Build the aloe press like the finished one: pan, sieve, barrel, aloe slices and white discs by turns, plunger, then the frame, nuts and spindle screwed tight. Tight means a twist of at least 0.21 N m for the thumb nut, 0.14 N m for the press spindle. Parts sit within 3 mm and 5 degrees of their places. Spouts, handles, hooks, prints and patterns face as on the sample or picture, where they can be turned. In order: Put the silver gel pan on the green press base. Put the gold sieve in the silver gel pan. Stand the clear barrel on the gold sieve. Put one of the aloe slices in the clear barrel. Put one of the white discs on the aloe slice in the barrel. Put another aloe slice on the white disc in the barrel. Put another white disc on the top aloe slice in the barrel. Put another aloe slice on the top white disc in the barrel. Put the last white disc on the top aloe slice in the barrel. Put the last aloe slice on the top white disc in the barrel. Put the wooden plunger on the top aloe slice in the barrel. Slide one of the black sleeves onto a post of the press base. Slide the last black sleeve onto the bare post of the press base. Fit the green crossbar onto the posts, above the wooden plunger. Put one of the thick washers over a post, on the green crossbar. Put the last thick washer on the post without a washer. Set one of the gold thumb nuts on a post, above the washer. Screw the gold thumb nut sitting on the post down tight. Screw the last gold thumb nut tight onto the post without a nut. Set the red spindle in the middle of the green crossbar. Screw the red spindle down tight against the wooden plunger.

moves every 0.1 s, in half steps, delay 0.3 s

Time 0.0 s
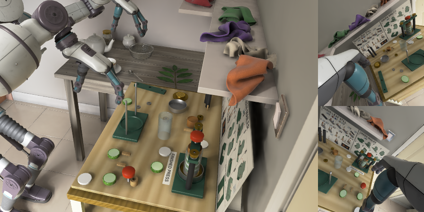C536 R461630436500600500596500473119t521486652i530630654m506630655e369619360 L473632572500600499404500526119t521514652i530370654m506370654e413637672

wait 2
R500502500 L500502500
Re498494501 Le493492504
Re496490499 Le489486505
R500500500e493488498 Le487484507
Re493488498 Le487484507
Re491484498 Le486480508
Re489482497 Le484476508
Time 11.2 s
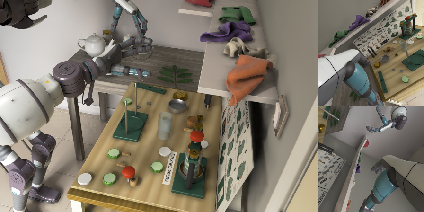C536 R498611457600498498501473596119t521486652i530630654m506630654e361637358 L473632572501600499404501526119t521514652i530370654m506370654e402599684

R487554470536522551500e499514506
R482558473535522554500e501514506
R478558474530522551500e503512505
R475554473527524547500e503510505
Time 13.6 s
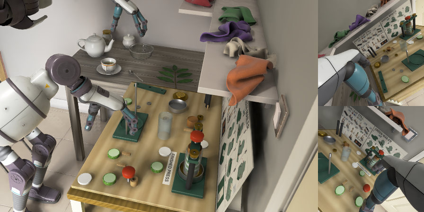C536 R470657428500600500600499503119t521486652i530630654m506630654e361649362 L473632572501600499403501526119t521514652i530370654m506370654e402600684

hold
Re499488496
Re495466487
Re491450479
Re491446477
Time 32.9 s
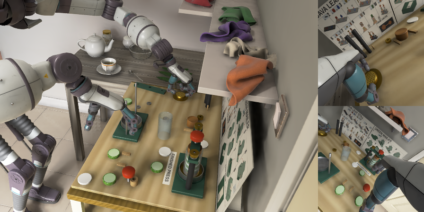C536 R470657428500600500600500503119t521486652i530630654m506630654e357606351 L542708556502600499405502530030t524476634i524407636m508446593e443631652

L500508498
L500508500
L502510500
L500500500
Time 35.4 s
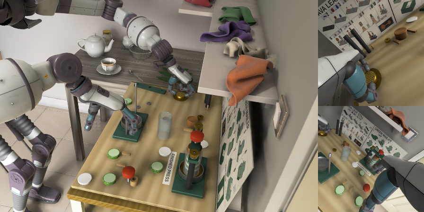C536 R470657428500600500600500503119t521486652i530630654m506630654e357606351 L542708556502600499405502531025t524474633i525410635m508446590e443632652

L495474485m500500496
L484468465
L471464443502500502500m500500496
L463460426e525496474
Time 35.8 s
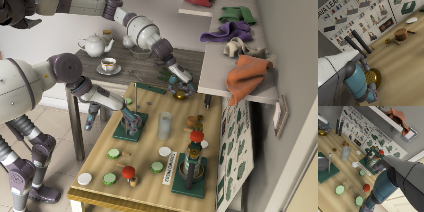C536 R471657428500600500600500503119t521486652i530630654m506630654e357607351 L542706556502600499405503531025t524474634i525410635m508446585e443631652

L459460417m500499497e528498469
L456460414e529502465
L452462416e530504462
L452462414m500499499e532504458
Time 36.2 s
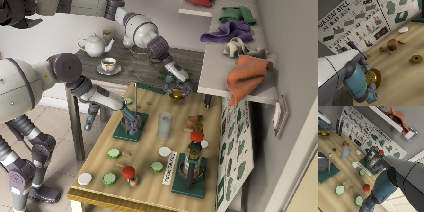C536 R470657428500600500600500503119t521486652i530630654m506630654e357606351 L537700545502600500405502531025t524474634i525410635m508446581e447631649

L450466415e531504456
L447466418e531504454
L441472419e532506450
L439476419e531508448
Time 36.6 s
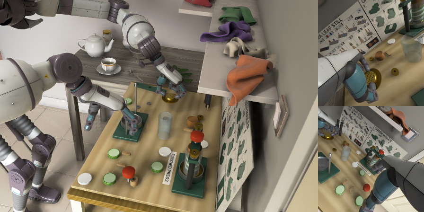C536 R470657428500600500600500503119t521486652i530630654m506630654e357607351 L525690524502600500405502531026t524474634i525411635m508445579e453632641

L436480424e527510447
L428488428e524514450
L420502438500502500500e519518455
L415520451500506500500e509524465
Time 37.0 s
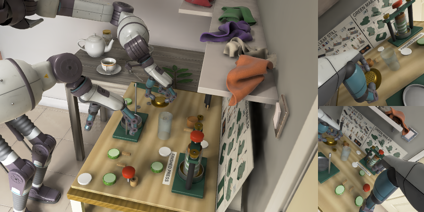C536 R470657428500600500600500503119t521486652i530630654m506630654e357607351 L514685508502600500405502531026t524474634i525411635m508444579e460633630

L419534467500510500500e500528482
L427546484500510500500e492530494
L442550497500506502500e488530503
L464536502500506502500e487520507
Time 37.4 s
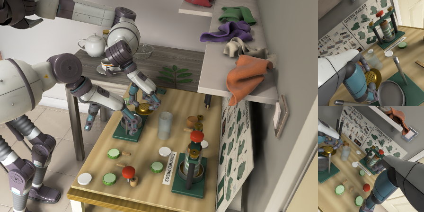C536 R470658427500600500600500503119t521486652i530630654m506630654e357607351 L497686495502600500405502532026t524474634i525411635m508444579e463637620

L478524503e492512508
Le497504505
hold
hold
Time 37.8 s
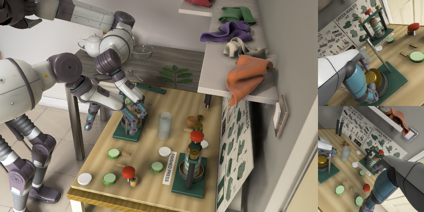C536 R470657428500600500600500503119t521486652i530630654m506630654e357606351 L484696493502600500408502538026t524474634i525411635m508444579e461643620

hold
L500500500
L500504500
L500508500
L500510500
L500510500
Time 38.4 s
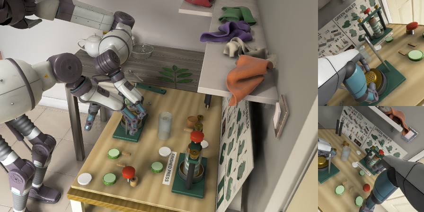C536 R470657428500600500600500503119t521486652i530630654m506630654e357606351 L483696493502600500408501538026t524474634i525411635m508444579e461644620

L500510500
L500510500
L500510500
L500508500
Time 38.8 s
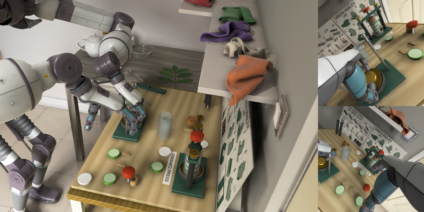C536 R470657428500600500600500503119t521486652i530630654m506630654e357606351 L483698493501600500408501538026t524474634i525411635m508444579e461645620

L500508502
L500510502
L500510500498500500500
L500510498
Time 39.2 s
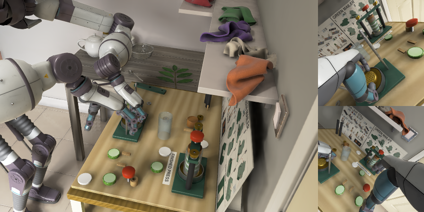C536 R470657428500600500600500503119t521486652i530630654m506630654e357606351 L483701493501600500408501538026t524474634i525411635m508444579e460646620

L500510500
L500498500
hold
L500500500
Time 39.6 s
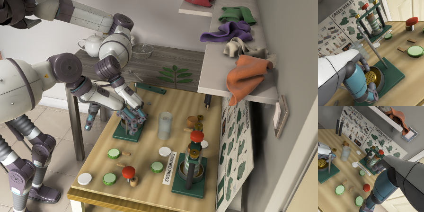C536 R470657428500600500600500503119t521486652i530630654m506630654e357606351 L483703493501600499408502538026t524474634i525410636m508444579e459647620

hold
hold
hold
Lt502486496i502513495
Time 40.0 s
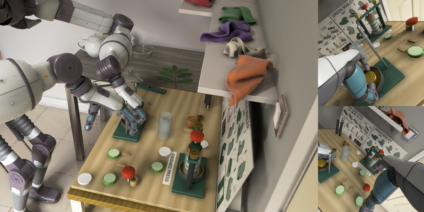C536 R470657428500600500600500503119t521486652i530630654m506630654e357606351 L483703493501600499408501538026t524474634i525410636m508444579e459647620

Lt500496499i500504499
Lt500501500i500499500
hold
Lt500502500i500498500
Lt500502500
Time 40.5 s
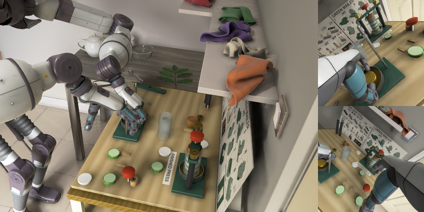C536 R470657428500600500600500503119t521486652i530630654m506630654e357606351 L483703493501600499408501538026t524474634i525410636m508444579e459647620

L500498500
L500492500
L500482500m500501503
L500470500m500501508
L500462500m500502509
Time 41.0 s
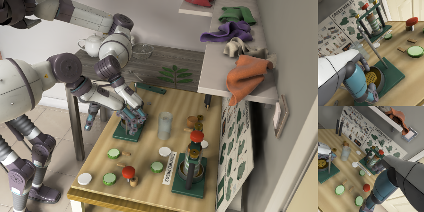C536 R470657428500600500600500503119t521486652i530630654m506630654e357606351 L483702493501600499408502538029t524475634i525409636m508444579e459647620

L500464500m500500509
L500472500
L500486500m500499504
Lm500500502
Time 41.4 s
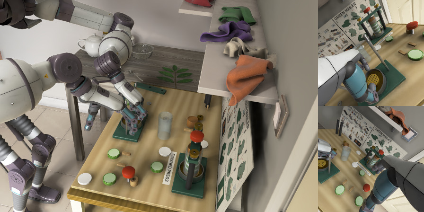C536 R470657428500600500600500503119t521486652i530630654m506630654e357606351 L483697493501600499408502538028t524476634i525408636m508446586e460645620

hold
L500500500
Le504492499
Lt501502505i500495507m500500507
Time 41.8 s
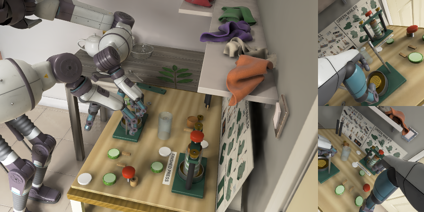C536 R470657428500600500600500503119t521486652i530630654m506630654e357606351 L483693493501600499408502539029t524476634i525408636m508445592e461644620

Lt500513515i501482516m499495527
Lt499526519i504471517m498468552
Lt499530512i505471508m500438551
Lt498522503i507484502m502432529
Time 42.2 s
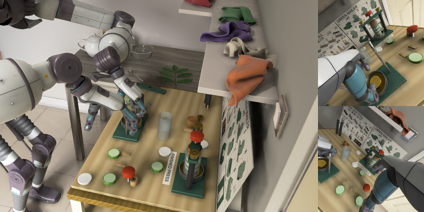C536 R470657428500600500600500503119t521486652i530630654m506630654e357606351 L483693493501600499408502538032t524477637i525404641m508446598e461643620

Li505495500m503464507
Lt498505498i503499500m501482499
Lt499503499
hold
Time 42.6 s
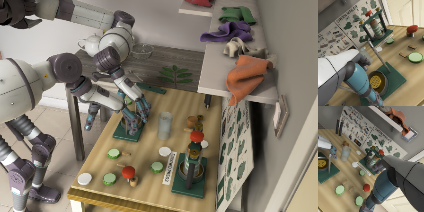C536 R470657428500600500600500503119t521486652i530630654m506630654e357606351 L483693493501600499408502538115t523510653i531371654m508380656e461643620

hold
hold
L506484499t500498501i500502501m500502500
L514464499t500495502i500505501m500506500
L528444496t500491501i501508500m500509500
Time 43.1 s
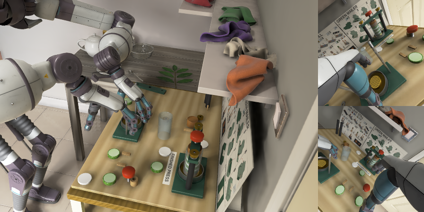C536 R470657428500600500600500503119t521486652i530630654m506630654e357606351 L483693493501600499408502538119t521514652i533371654m509370654e461643620

L541432493t500490501i501509500m500510500
L558432485t500490500i500509500m500510500e523458483
L571442480t500490500i500510500m500511500e523460474
L584464471t500490500i500511500m500511500e521474467
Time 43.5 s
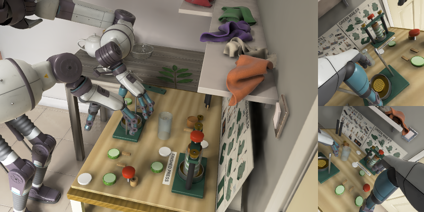C536 R470657428500600500600500503119t521486652i530630654m506630654e357606351 L486686493501600499408502538111t522508653i533377655m509376654e463640620

L589484466500500498500t500490500i500509500m500505500e520486461
L585504467t500496500i500503500m500505500e516498460
L575512467t500497500i500502500e512504460
L556516475t500498500e508506470
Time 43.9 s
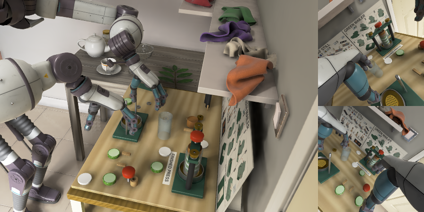C536 R470657428500600500600500503119t521486652i530630654m506630654e357606351 L501674488501600499408501539085t522495653i534391655m509390654e468632614

L535516484t500489500i500506500m500505500e504506481
L517510492t500499500i500501500m500501500
hold
hold
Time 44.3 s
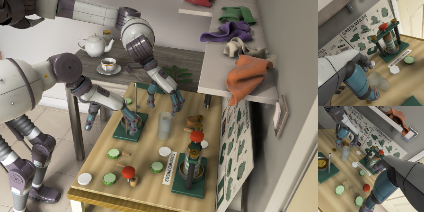C536 R471657428500600500600500503119t521486652i530630654m506630654e357606351 L517675481501600500408501538074t522489653i534395655m509395654e471632606

hold
L498512500
L498526500
L500534502
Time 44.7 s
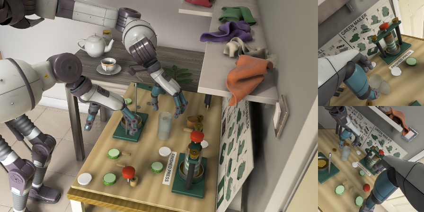C536 R470657428500600500600500503119t521486652i530630654m506630654e357606351 L520676480502600499408502538071t521488653i534396655m509396654e471632605

L500534502
L500528500
L500520500
hold
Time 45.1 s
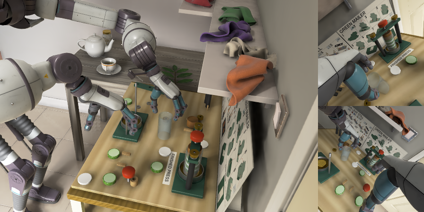C536 R470657428500600500600500503119t521486652i530630654m506630654e356606351 L519681480502600499408502538072t521488653i534396655m509396654e470635605

hold
L500500500
hold
Lt500499500i500501500m500502500
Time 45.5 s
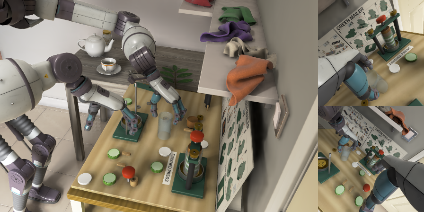C536 R470657428500600500600500503119t521486652i530630654m506630654e357606351 L519685481502600499408502538072t521488653i534396655m509396654e469637605

Lt500496500i500505500m500505500
hold
Lt500496500i500505500m500505500
Lt500496500i500505500m501505500
Lt500496500i500505500m501505500
Lt500496500i500505500m500505500
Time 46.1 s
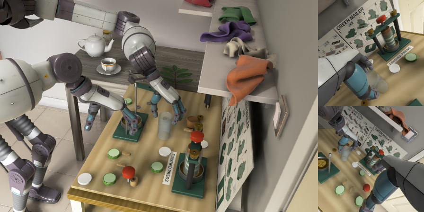C536 R470657428500600500600500503119t521486652i530630654m506630654e357606351 L519685481502600499408502538065t522485653i534400655m509400654e469637605

Lt500496500i500506500m500505500
Lt500501500i500501500m500501500
Lt500495499i500502499m500501499
Lt501489499i499504499m500503499
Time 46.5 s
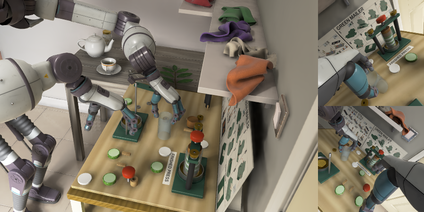C536 R470657428500600500600500503119t521486652i530630654m506630654e357606351 L519685481502600499408502538055t522481653i534406655m509406654e469637605

Lt501485498i499507499m500506499
L500498500
L498488500t501486498i499509499m499508499
L494476501e505484503
L479464507m500507498e505478511
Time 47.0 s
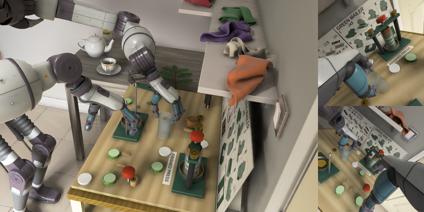C536 R470657428500600500600500503119t521486652i530630654m506630654e357606351 L519685481502600499408502538052t522479653i534407655m509407654e469637605

L458454512t501485498
L436452518
L422454526
L413464532e491486535
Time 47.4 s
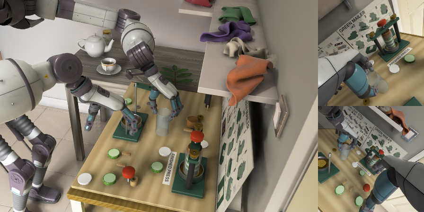C536 R471658428500600500600500503119t521486652i530630654m506630654e357606351 L516680482502600499408502538051t522479653i533408655m509408655e470635606

L411474532e491488533
L415488533e489496531
L425502531e487502525
L444510523
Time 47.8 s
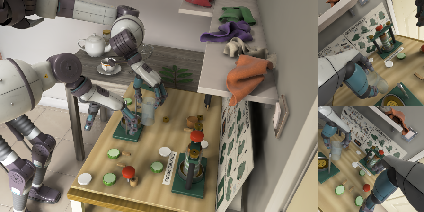C536 R470657428500600500600500503119t521486652i530630654m506630654e356607351 L499671487503600499408503538051t522479653i533408655m509408654e468632613

L464512514
L483510506
L494504501
hold
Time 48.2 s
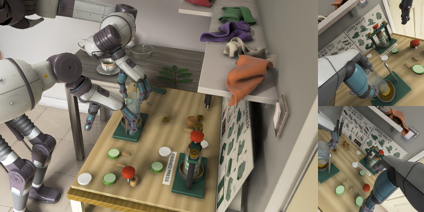C536 R470657428500600500600500503119t521486652i530630654m506630654e356606351 L485671493503600499408503538051t522479653i533408655m509408654e465632619

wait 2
L500502498502500498500
L499506496503500495500
L499510496503500497500
L499510496503500497500
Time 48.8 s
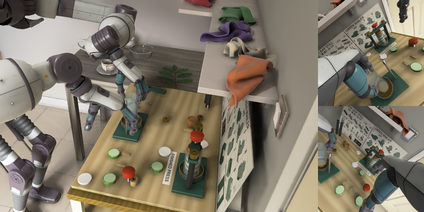C536 R470657428500600500600500503119t521486652i530630654m506630654e357606351 L483672494502600499408502538051t522479653i533408655m509408654e465633620

L498510498
L498510500
L500510500
L500508500
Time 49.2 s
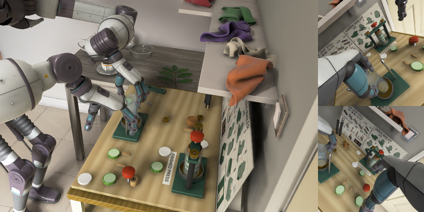C536 R470657428500600500600500503119t521486652i530630654m506630654e357606351 L483674493505600502408504538051t522479653i533408655m509408654e466634618

L500508500
L500510500
L500510500
L500508500
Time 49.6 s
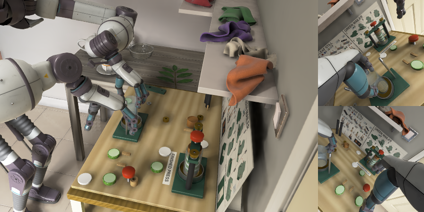C536 R470657428500600500600500503119t521486652i530630654m506630654e357606351 L483676493505600502408504539051t522479653i533408655m509408654e465635618

L500508500
L500508500
L500506500
hold
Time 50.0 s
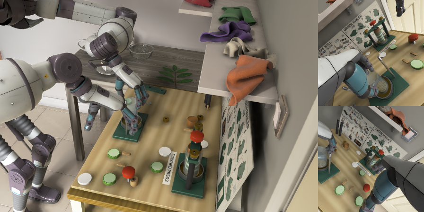C536 R470657428500600500600500503119t521486652i530630654m506630654e357606351 L483678493505600502408504539051t522479653i533408655m509408654e465636618

hold
Lt500489499i500506499m500505499
Lt500496500i500502500m500502500
Lt500501500i500499500m500499500
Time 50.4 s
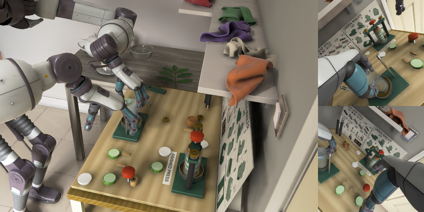C536 R470657428500600500600500503119t521486652i530630654m506630654e357606351 L483679493505600502408504539051t522479653i533408655m509408654e464637618

hold
Li500499500m500499500
Lt500501500i500499500m500499500
Lt500503500i500497500m500497500
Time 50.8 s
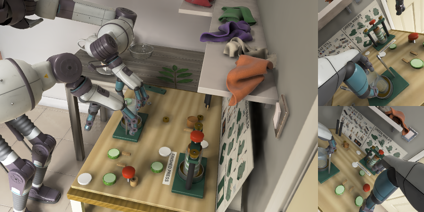C536 R470657428500600500600500503119t521486652i530630654m506630654e357606351 L483679493505600502408504539054t521481653i534407655m509407655e464637618

Lt500505500i499494500m500494500
Lt500502500i500495500
Lm500498500
L500498500t500499500
L500486500t500499500e504486499
